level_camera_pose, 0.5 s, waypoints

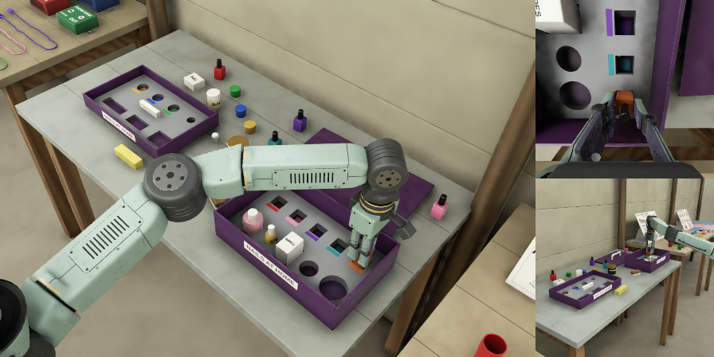R 209 847 625, 0 100 0, 69 0 72, 27. Base. Camera 914, 1 71 70, 100 -1 0
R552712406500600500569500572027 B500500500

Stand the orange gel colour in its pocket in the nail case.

R552715406500600500570500572022
